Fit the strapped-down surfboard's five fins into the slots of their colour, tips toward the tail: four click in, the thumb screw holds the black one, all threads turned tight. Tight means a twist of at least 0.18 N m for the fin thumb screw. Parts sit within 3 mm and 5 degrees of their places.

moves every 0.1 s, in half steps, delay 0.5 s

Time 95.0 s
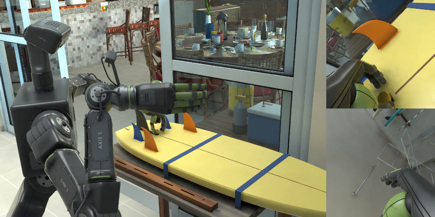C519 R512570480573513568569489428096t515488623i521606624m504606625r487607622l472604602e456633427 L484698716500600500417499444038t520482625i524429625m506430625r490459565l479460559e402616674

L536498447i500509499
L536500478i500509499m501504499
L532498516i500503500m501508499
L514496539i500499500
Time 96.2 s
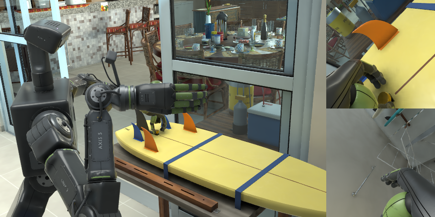C519 R512570480573513568569489428096t515488623i521606624m504606625r487607622l472604602e456633427 L484698716500600499417499444038t520482625i524429625m507430625r490459565l479460559e402617673

L535498448i501509499
L536498478i500509499
L531498518i500502500m500507498e545508496
L515496537m500503499e531508496
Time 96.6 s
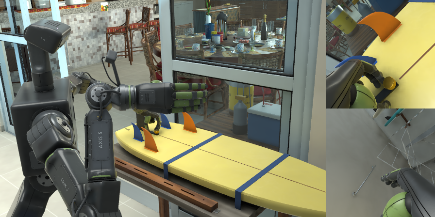C519 R512570481572514568569489428096t515488623i521606624m504606625r487607622l472604602e456633427 L477698717500600500417500444033t514476624i524428625m507429625r490459565l479460559e395614675

L494496538i500498500m500501500e510508498
L480498535e498504499
L474498534t496497500i500499500e496496500
L460498513t494494500e475486505
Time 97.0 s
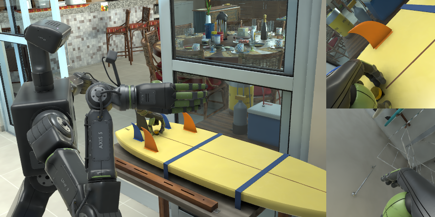C519 R512570480573513568569490428096t515488623i521606624m504606625r487607622l472604602e456633427 L484698709500600500417500444033t515477624i524430625m507427626r490459565l479460559e398616674

L453498487t497495500m500499500e452484507
L474498467t500499500e464488504
L508496457
L529498448498502499500t501501500
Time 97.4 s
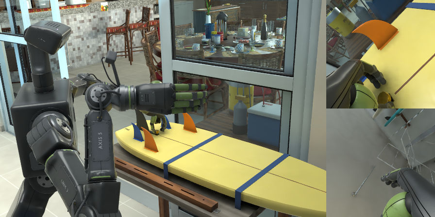C519 R512570480573513568569489428096t515488623i521606624m504606625r487607622l472604602e456633427 L484698716500600500417499444038t519482625i524430625m507430625r490459565l479460559e402617674

L534498448i501509499
L526498475i500508499m500505499
L518498509i500502500m500508499
L509498518m500503500
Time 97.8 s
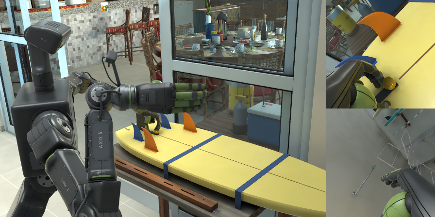C519 R512570481572514568569489428096t515488623i521606624m504606625r487607622l472604602e456633427 L477698717500600500417500444034t514476624i524425626m507429625r490459565l479460559e395614675

L504498509i500498500
Li500499500m500499500
hold
L498496499t500499500i500499500m500501500
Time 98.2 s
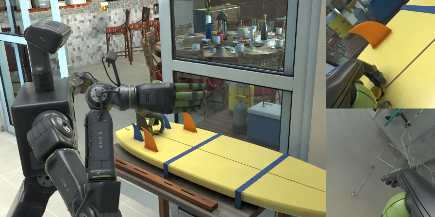C519 R512570480573513568569490428096t515488623i521606624m504606625r487607622l472604602e456633427 L483698709500600500417500445034t515477624i524430625m506427625r490459565l479460559e398615674

L492496507t501494499i499502500m500503499
L485498517500496500500t500499500i500499500m500501500
L486498513500478500500t500494499i500502500m500502499
L493498505500456500500t500502500i500501500m500499500e503510499
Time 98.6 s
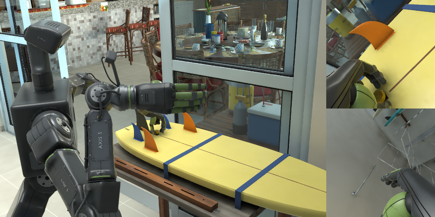C519 R512570480572513568569489428096t515488623i521606624m504606625r487607622l472604602e456633427 L484698712500600499417500445033t515477624i524430625m506430625r490459565l479460559e400616674

L498496499500446500500e508520497
L501496498500438500500m500499501
L501498498500420500500
L500496500500402500500
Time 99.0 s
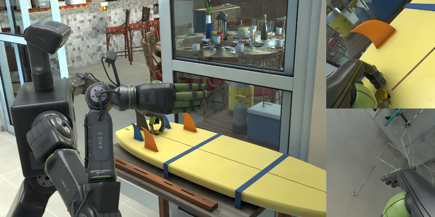C519 R512570480572513568569489428096t515488623i521606624m504606625r487607622l472604602e456633427 L483698714500600500417500444028t515474624i523430625m506431625r490459565l479460559e399616674

L498496499500394500500
L498496499500396500500
L498498499499400502500
L499498497499408502500
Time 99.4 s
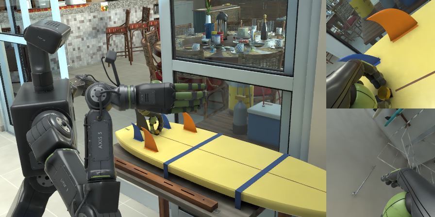C519 R512570480572513568569489428096t515488623i521606624m504606625r487607622l472604602e456633427 L482698714500600499443499418030t515475624i523431625m506431625r490459565l479460559e401618673

L500498496499442502500
hold
hold
L496498500500500500500
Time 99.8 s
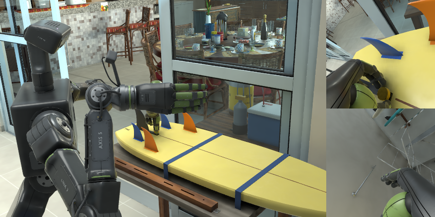C519 R512570480572514568569489428096t515488623i521606624m504606625r487607622l472604602e456633427 L482698715501600499513499401030t515476624i523431625m506431626r490459565l479460559e414624669

hold
Lt500496500i500504500m500506499
L499496497503500499500m500506499
L496496495i500504500m500505500
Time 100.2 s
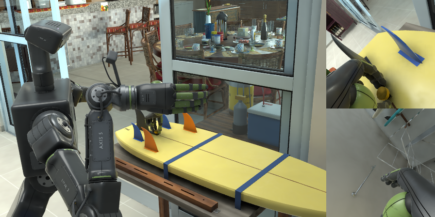C519 R512570480573514568569490428096t515488623i521606624m504606625r487607622l472604602e456633427 L483698714500600499554499416030t515476624i523431625m506431626r490459565l479460559e428628662

Lt500496500i500504500m500499500
Lt500501500i500504500m500499500
Li500499500m500501500
Lt501482495i499507498m500510497r500500499l500500499
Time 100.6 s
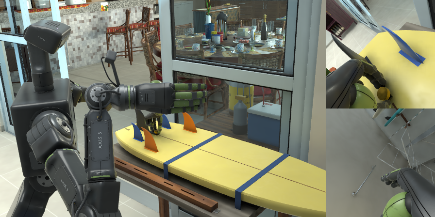C519 R512570480572513568569489428096t515488623i521606624m504606625r487607622l472604602e456633427 L482698715500600499554499416029t515475624i523432625m506432625r490459565l479460559e429628662

Lt503465486i498515494m499517493r500500497l500500497
Li498517494m499516493
L498498499500502500500t504467486i497517494m499516493r500500497
L498496499500516500500i497517494r500500497l501499498
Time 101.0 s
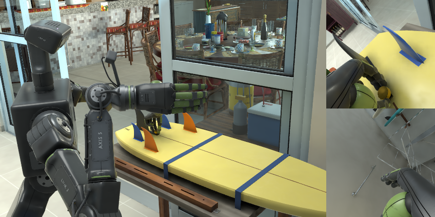C519 R512570480572513568569489428096t515488623i521606624m504606625r487607622l472604602e456633427 L482698714500600500554500416023t515473624i524436625m506435625r490459565l479460559e427628663

L497496501500532500500l501499498
L497498501500544500500t503468486r500500497l501499498
L498498499500550500500l500500498
L498496499500554500500t504463482i497519492m499517491r500499497l500500498
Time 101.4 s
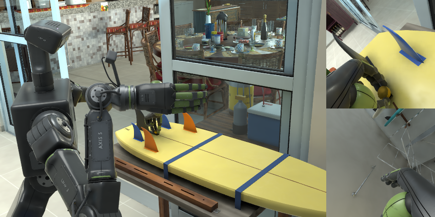C519 R512570480572513568569489428096t515488623i521606624m504606625r487607622l472604602e456633427 L482698714500600500554500416018t515470624i524437625m506438625r490459563l479460557e427628663

L498496499500554500500t504461481i496521491m499519490l500500498
L498496499500552500500t504462481l500499498
L498496499500548500500t505458478i496523490m499521489r499499498
L498496499500546500500t505456475i497524489m499522488
